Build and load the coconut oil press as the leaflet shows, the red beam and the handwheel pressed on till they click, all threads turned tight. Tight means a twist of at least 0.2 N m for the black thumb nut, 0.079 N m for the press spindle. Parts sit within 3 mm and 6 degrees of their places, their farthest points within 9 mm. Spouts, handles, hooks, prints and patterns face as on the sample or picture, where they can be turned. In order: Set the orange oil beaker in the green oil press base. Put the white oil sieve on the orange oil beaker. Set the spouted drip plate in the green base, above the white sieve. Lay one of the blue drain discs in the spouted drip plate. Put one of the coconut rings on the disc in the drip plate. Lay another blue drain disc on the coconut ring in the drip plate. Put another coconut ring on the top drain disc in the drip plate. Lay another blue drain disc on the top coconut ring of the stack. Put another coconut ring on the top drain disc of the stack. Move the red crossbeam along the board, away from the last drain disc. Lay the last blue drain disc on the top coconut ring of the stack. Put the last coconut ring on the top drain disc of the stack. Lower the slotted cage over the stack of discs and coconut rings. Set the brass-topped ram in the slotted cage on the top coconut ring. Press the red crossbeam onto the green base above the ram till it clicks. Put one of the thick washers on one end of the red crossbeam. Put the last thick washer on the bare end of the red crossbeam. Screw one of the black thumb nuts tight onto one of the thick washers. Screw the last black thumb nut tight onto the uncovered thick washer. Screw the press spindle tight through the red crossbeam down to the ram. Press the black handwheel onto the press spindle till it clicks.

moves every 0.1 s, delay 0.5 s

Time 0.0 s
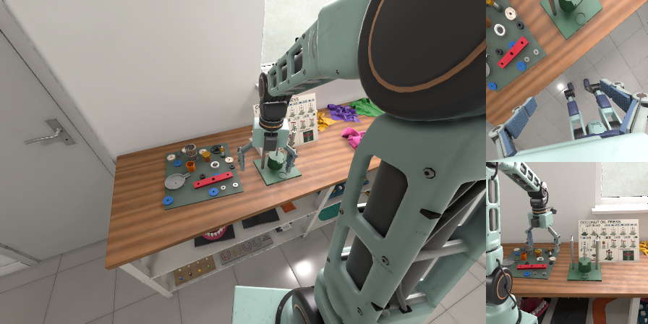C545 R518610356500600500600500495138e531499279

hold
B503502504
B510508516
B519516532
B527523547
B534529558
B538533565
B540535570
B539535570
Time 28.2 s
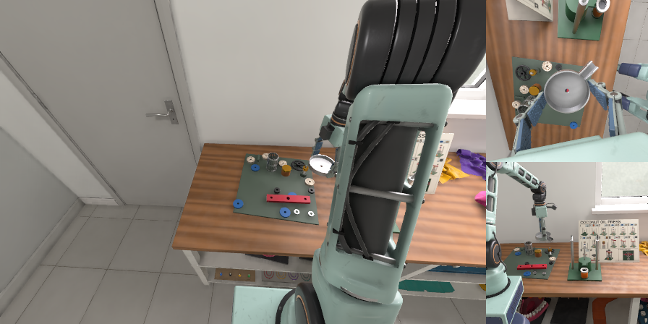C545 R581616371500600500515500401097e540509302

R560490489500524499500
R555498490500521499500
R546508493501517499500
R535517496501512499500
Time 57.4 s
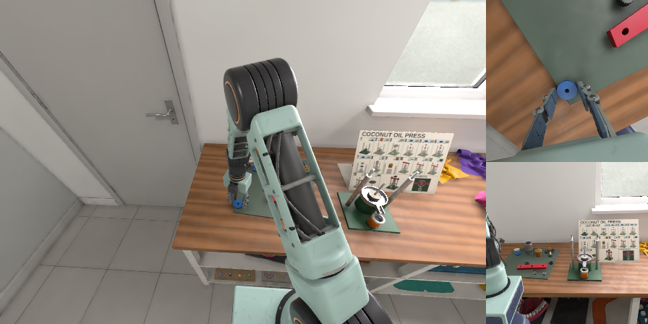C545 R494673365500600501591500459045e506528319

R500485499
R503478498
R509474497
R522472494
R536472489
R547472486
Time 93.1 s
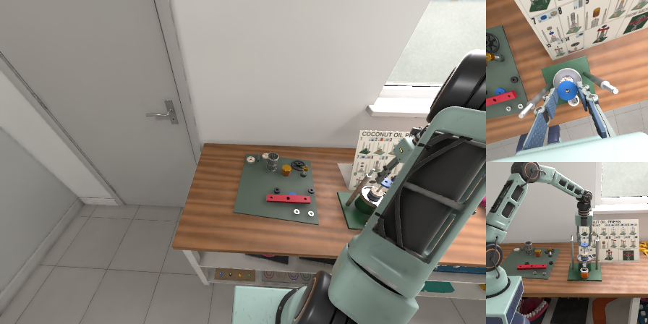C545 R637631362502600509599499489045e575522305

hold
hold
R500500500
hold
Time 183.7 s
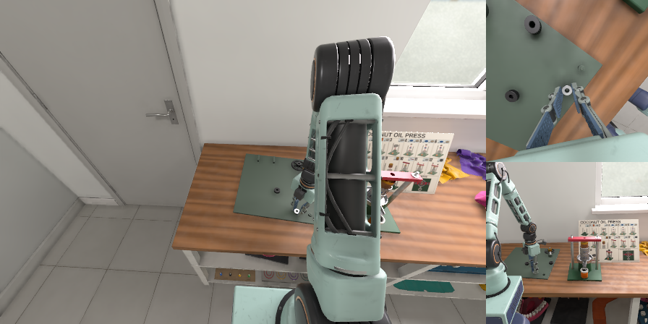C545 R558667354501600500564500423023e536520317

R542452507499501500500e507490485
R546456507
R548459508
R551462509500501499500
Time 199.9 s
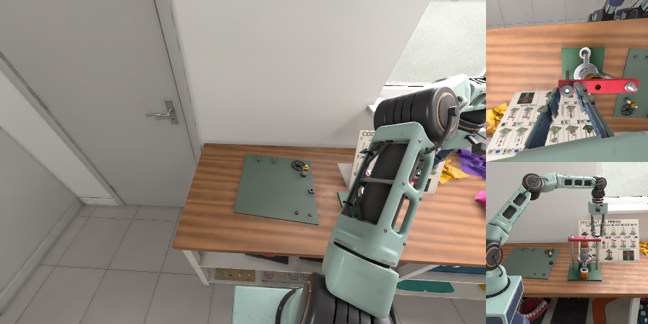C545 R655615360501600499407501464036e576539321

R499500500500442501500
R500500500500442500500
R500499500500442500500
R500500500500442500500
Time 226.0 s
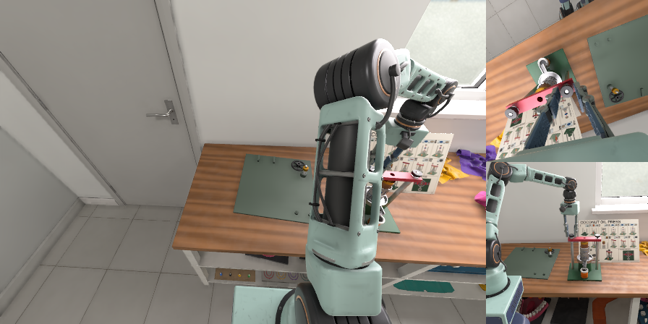C545 R617616364501600499400501502035e544523319

R500499500500441500500
R500500500500441501500
R500500500500440501500
R501499500500441501500e508497492
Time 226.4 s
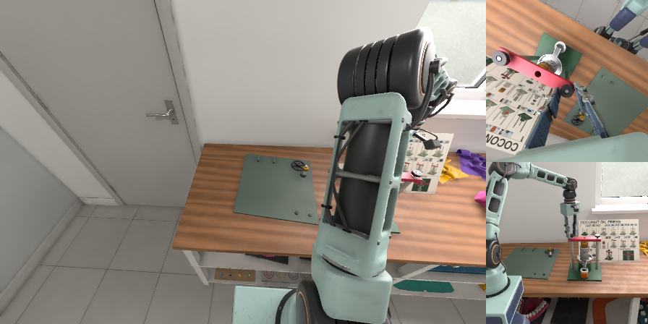C545 R617616364501600499436500423035e549519314

R500499500500441500500
R500500500500441500500
R500500500500441501500
R500500500500441501500
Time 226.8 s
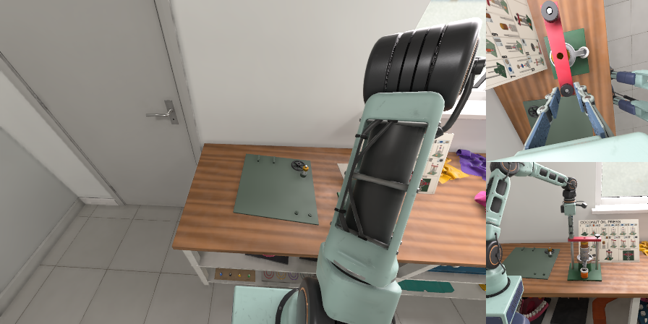C545 R617615364501600499520499402035e555516309

R500500500500440500500
R500499500500440500500
R500499500500441500500
R500500500500441500500
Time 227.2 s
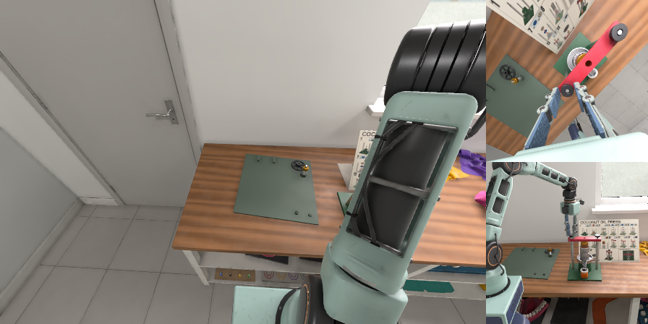C545 R618615364501600500588499453035e559515306

R500500500500441500500
R500500500500440500500
R500500500500449500483
R500500500500490500500
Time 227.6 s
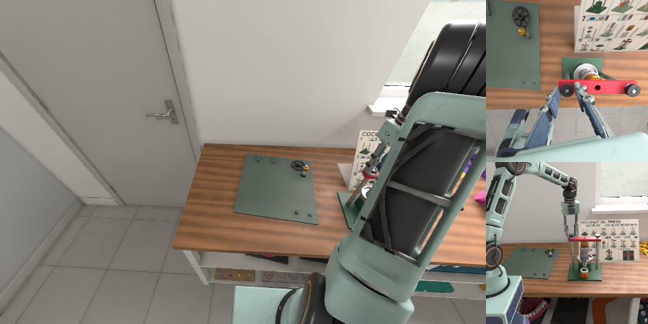C545 R618615364501600500592499540035e563514302

R500500500500535500500
R499500500500555500500
R499500500500560500500
R499500500500560500500
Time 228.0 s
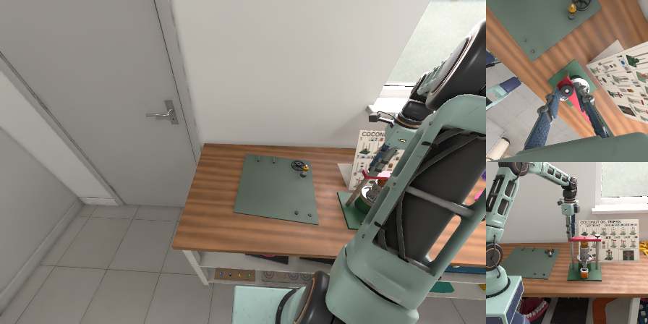C545 R618615364501600500528500596035e567513298

R499500500500559500500
R499500500500560500500e488502510
R499500500500559500500
R499500500500560500500
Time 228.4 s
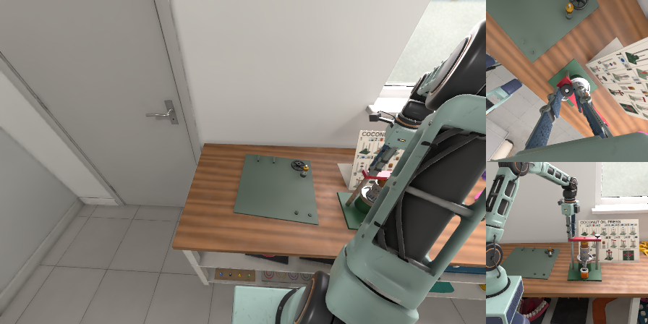C545 R618615363501600500569500572028e564514301

R499501500500560500500
R500501500500560499500
R500501500500559499500
R500501500500559499500
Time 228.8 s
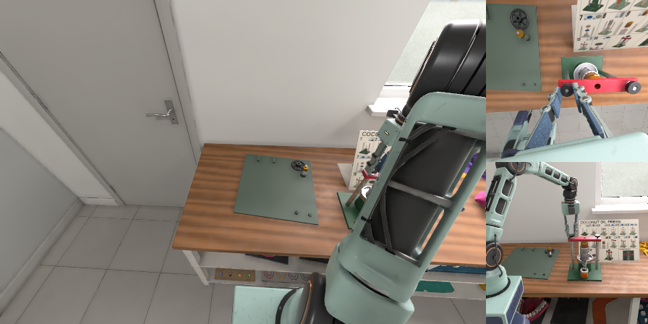C545 R617615363500600500600500492027e559514305

R500501500500559500500
R500501500500559500500e487507513
R500501500499560500500
R500501500499559500500
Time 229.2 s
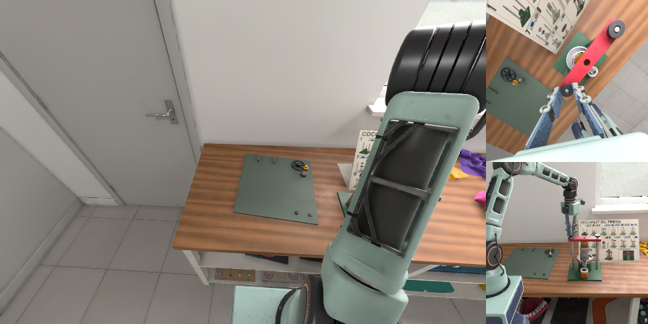C545 R617615364500600500556500417027e555516308

R500501500499559500500
R500501499499559500500
R500501499499560500500
R499501499499559500500
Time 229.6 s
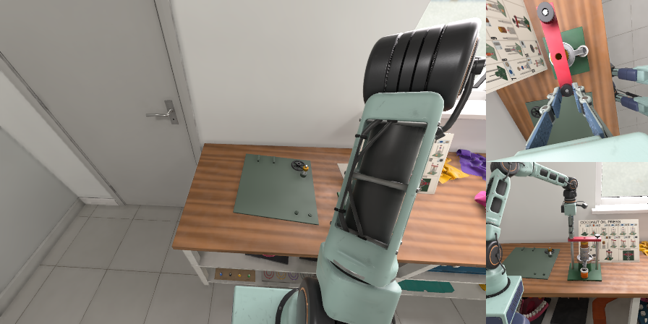C545 R617615364500600500471500404027e550518313

R499501499499555500500
R499501499499535500500
hold
hold
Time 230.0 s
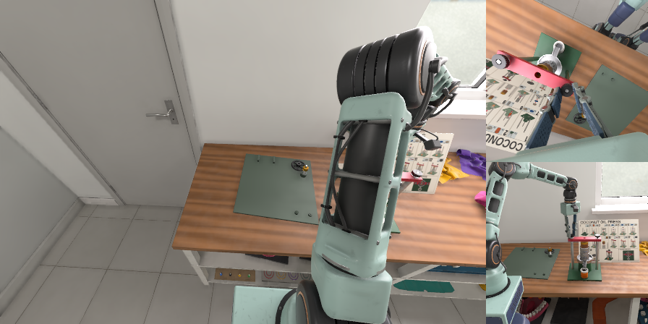C545 R617615364501600500407501462027e546521318

hold
R499501499499476500510
R499501499499451500508
R500501500500441500500
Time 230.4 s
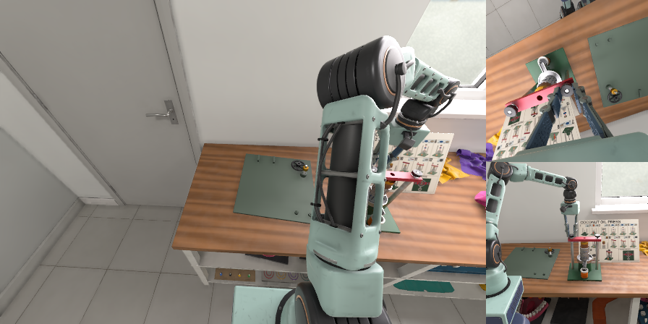C545 R617615364501600500403501525027e543524321

R501499500500441501500e511492490
R500499500500441501500
R500500500500442500500
R500500500500442500500
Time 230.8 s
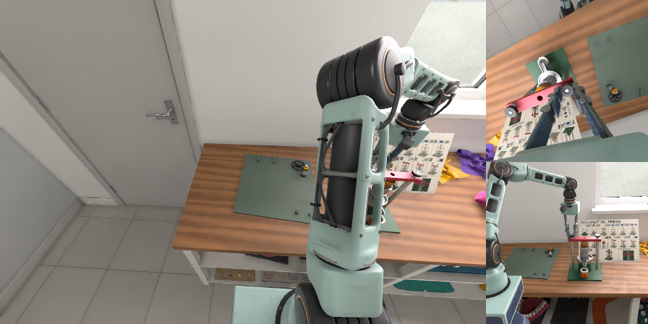C545 R617615363501600500400501503033e544522319

R500499500500441500500
R500500500500442500500
R500500500500442500500
R500500500500442500500
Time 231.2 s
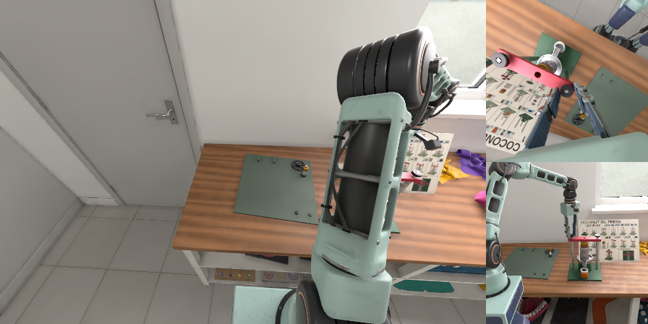C545 R617615364500600500434500425036e549519314

R500499500500441501500
R500500500500441501500
R500500500500442500500
R500500500500442500500
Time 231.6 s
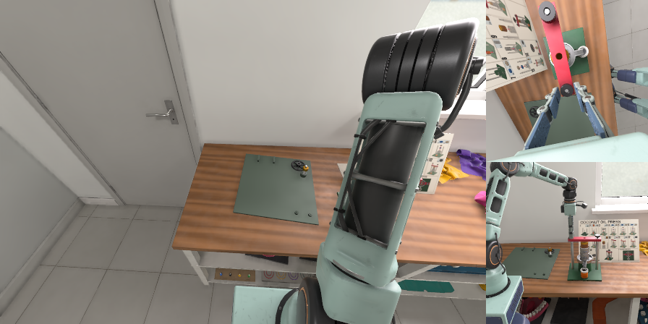C545 R617615363501600500516499401036e554516309

R500500500500442500500
R500500500500442500500
R500500500500441500500
R500500500500441500500
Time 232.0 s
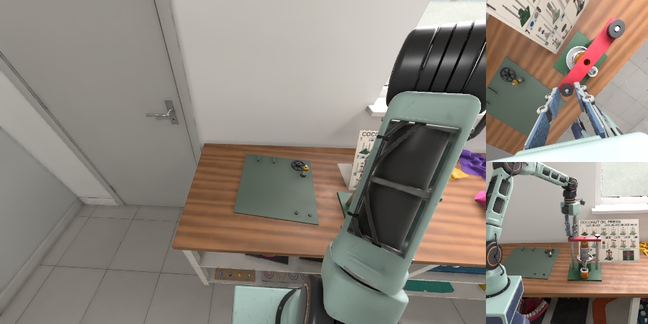C545 R617615364501600500586499449036e559514305

R500500500500442500500e507500495
R500500500500441501500
R500500500500442500500
R500500500500442500500
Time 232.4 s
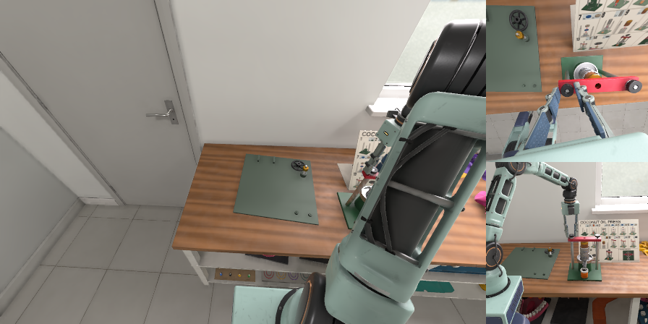C545 R617615363501600500594499534036e563514301

R500499500500449500483
R500500500500490500500
R500501500500535500500
R500501500500556500500
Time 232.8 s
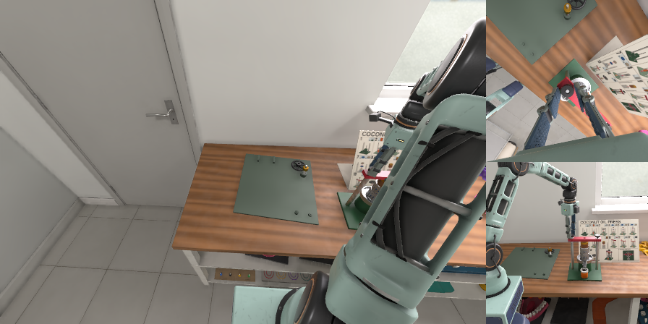C545 R618615363500600500534500594036e567513299

R500501500500560500500
R500501500500559500500
R500501500500560500500
R500501500500560500500
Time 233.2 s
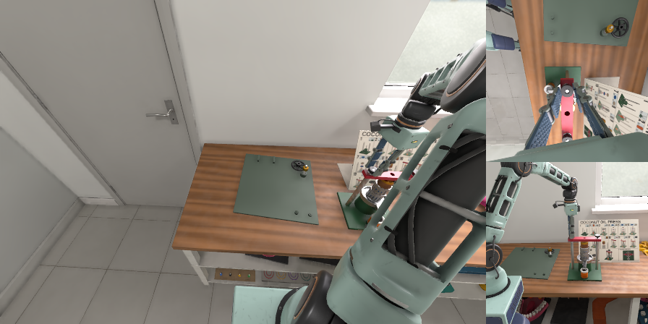C545 R617615364501600500497500600028e568513298

R500501499500560500500
R499501499500560500500
R499501499500559500500
R499501499500559500500e487503511
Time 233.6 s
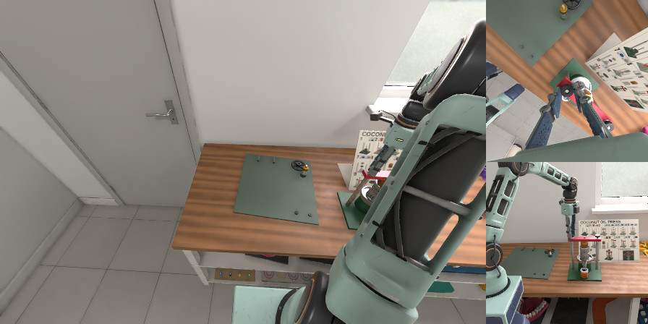C545 R618615364501600500575500566027e564514301

R499501499500560500500
R499501499500560500500
R499501499499560500500
R499501500499560500500
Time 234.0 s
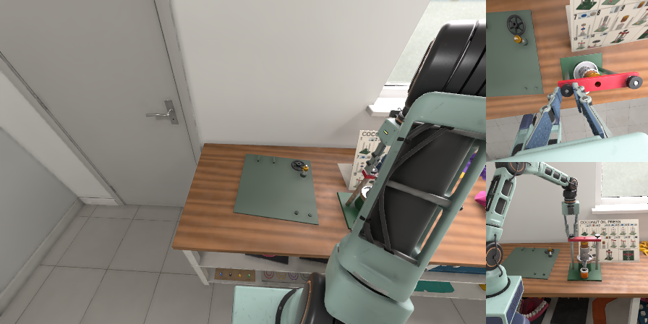C545 R618615364501600500599499483027e560514304

R499501500500559500500
R499501500500559500500
R499501500500559500500
R499501500500559500500
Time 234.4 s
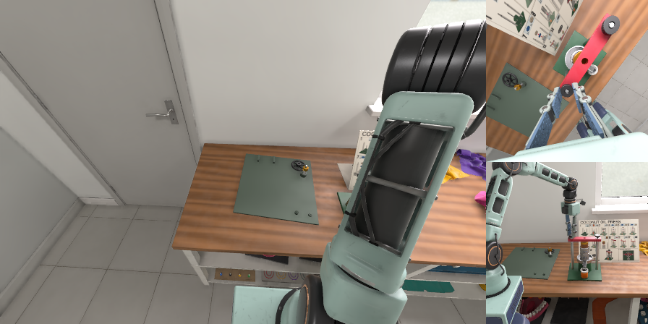C545 R618615364501600500548500413027e554516309

R499501500500560500500
R499501500500560500500e487510514
R499501500500555500500
R499501500500535500500
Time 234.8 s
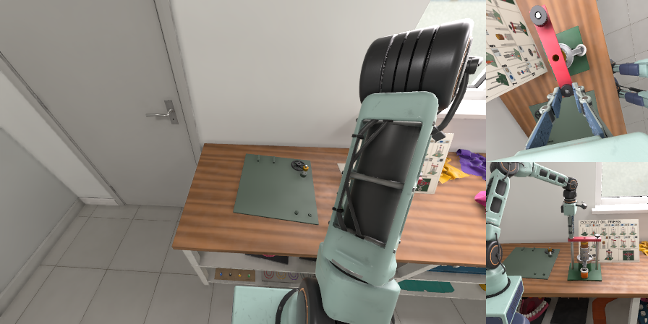C545 R618615364501600500463500407027e550518313

hold
hold
R499501500500500500500
hold
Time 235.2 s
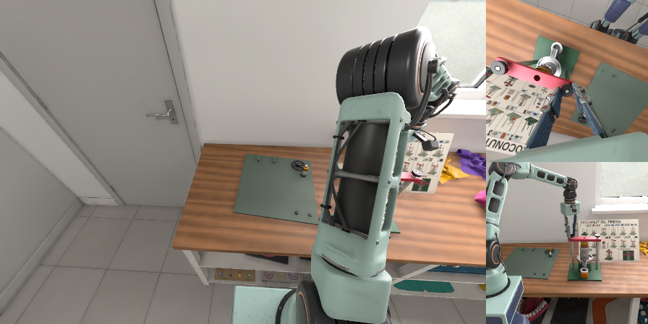C545 R617615363501600500405501470027e545522318

hold
R499501500500475500510
R499501500500450500508
R499501500500440500500
R501500500500439500500
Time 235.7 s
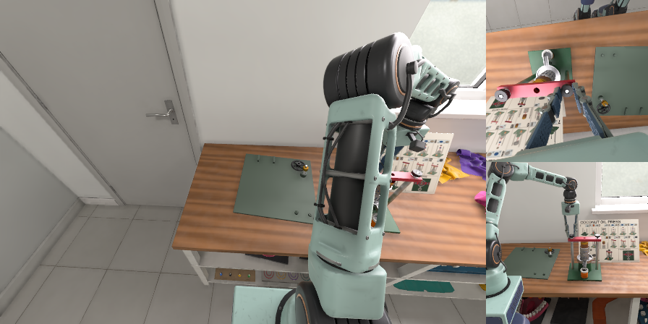C545 R617615364501600500400501491027e544523319

R501499500500439500500
R501499500500441500500
R500500500500440500500
R500500500500441500500
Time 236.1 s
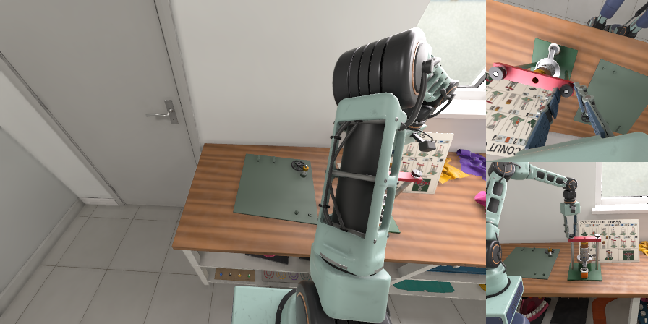C545 R617616364501600500422501438036e548520316

R500500500500441500500
R500499500500441500500e508497493
R500500500500440501500
R499500501500441501500
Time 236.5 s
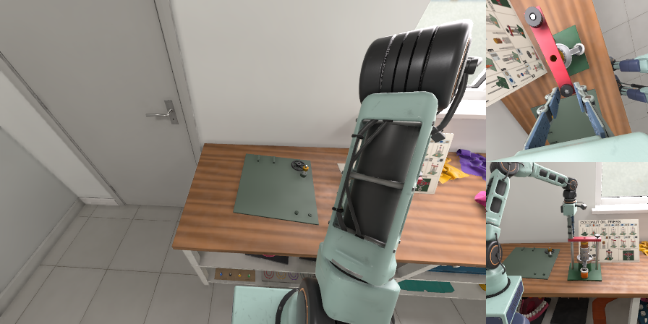C545 R617616363501600500500500400036e553517311

R500500500500442500500
R500500500500441500500
R500500500500441500500
R501500500500441500500
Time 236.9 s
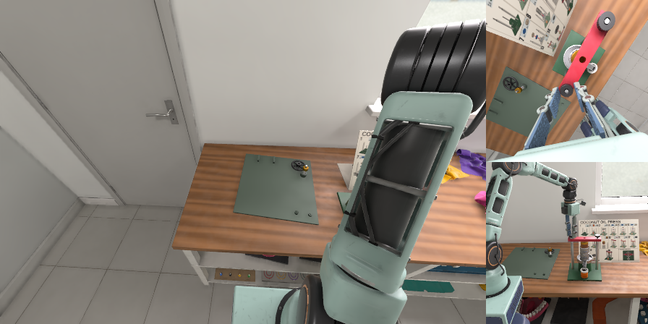C545 R617615364501600500578499438036e557515307

R500500500500441500500
R500500500500440500500
R500500500500440500500
R500500500500449500483
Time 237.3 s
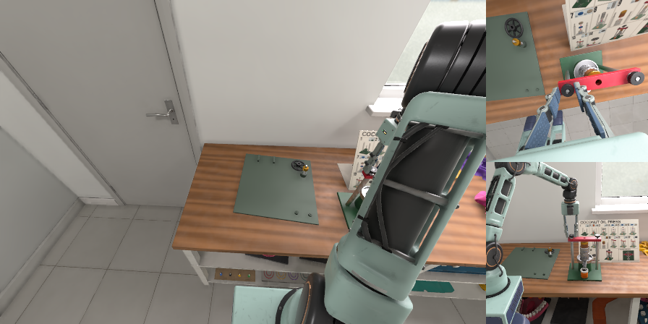C545 R617616364501600500598500521036e562514303

R500500500500491500500
R499500500500535500500
R499500500500555500500
R499500500500560500500
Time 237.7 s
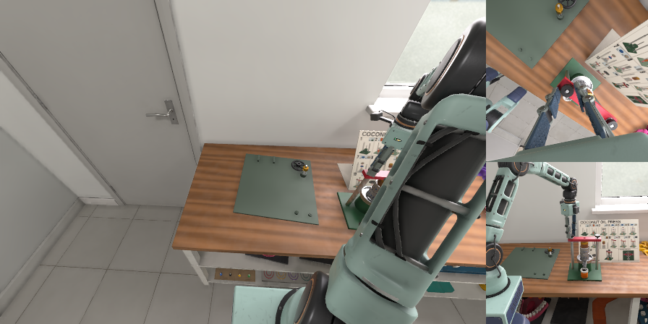C545 R617616364501600500545500589036e566514299

R499500500500559500500
R499500500500560500500
R499500500500560500500e487501510
R499500500500561500500
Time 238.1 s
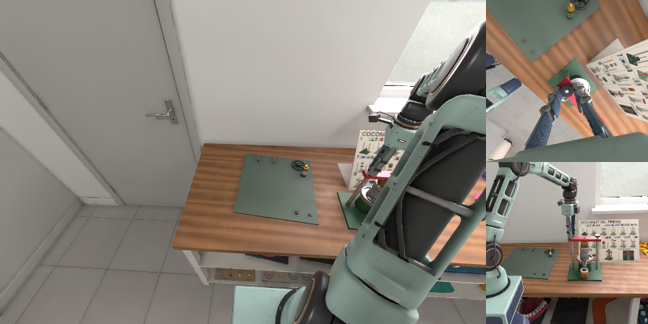C545 R617616364501600500568500574028e565514300

R499500500500560500500
R499500500500560500500
R499500500500559500500
R499500500500560499500
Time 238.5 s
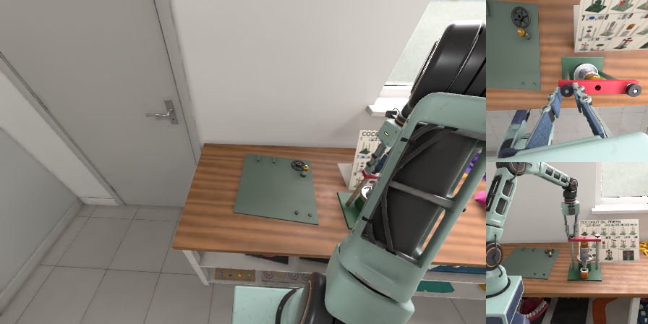C545 R617616364500600500600500494027e560514304

R499500500500560500500
R499500500500560500500
R500500500499561500500
R500501500499562500500e487509514
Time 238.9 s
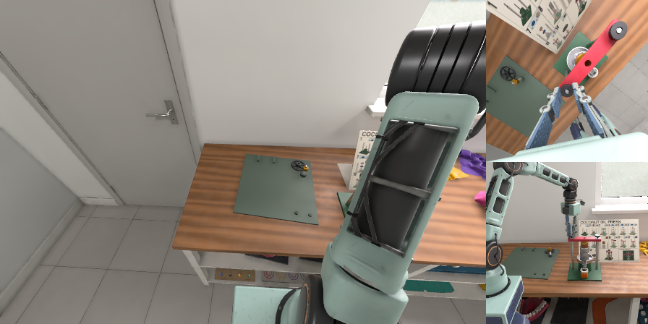C545 R618616364500600500559500419027e556516308

R500501499500562500500
R500501499500562500500
R500501499500562500500
R500501498500558500500
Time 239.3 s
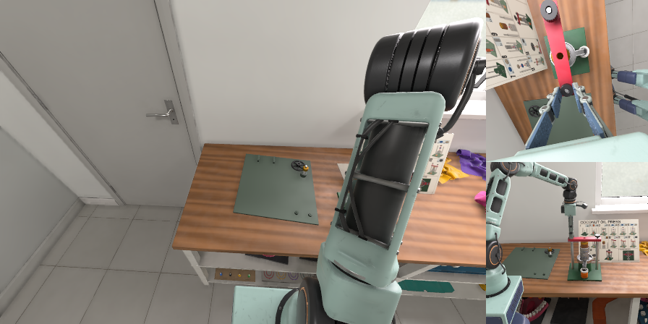C545 R617616364501600500476500403029e552518312

R499501499500537500500
R500501498499516500500
R499501499
hold
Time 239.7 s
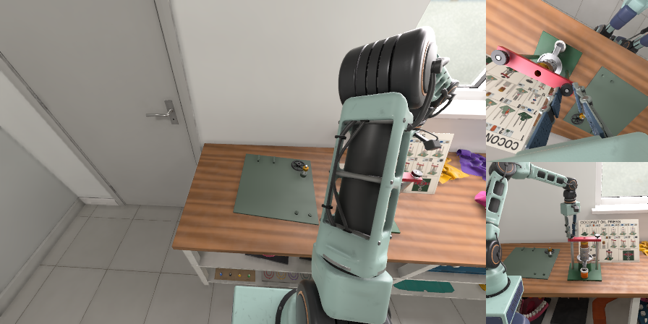C545 R617616364500600500409500458028e547521317

R499501499500501500510
hold
hold
hold
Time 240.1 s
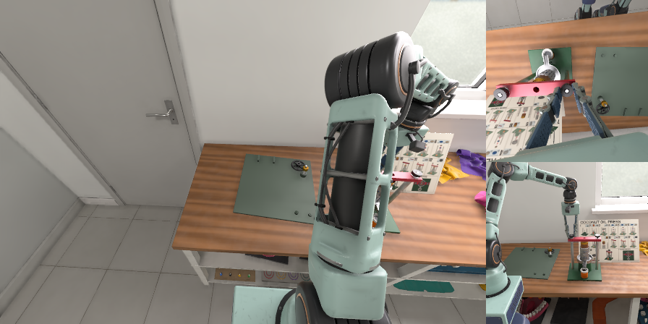C545 R617616364501600500401501489027e545522319

R501499500
R501494500
R500489500
R499490504
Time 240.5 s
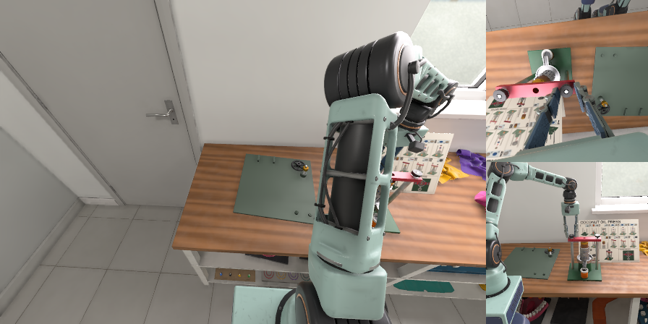C545 R617616364501600500401501490038e545522319

R498495511499497500500
R494503519499491500500
R489509523500484501500
R485512525500476500500
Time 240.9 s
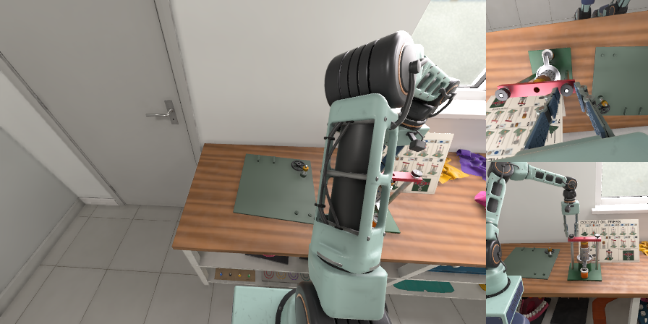C545 R617613364501600500400501490038e544521318

R483514524500470500503
R480516524500466500500
R480516523501466500500e496507506
R479517523501465500500
